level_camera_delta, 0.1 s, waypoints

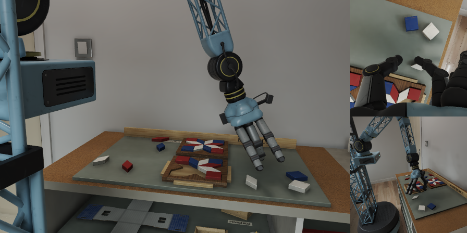R 257 294 878, 41 91 1, 4 -1 -100, 30, tips 0 -28 176, 30 124 157, 0 25 178, -30 125 157. Camera 391, 1 21 98, 100 -2 0

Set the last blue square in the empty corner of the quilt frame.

R600510500500484501501t500500500i500500500m500500500r500499501
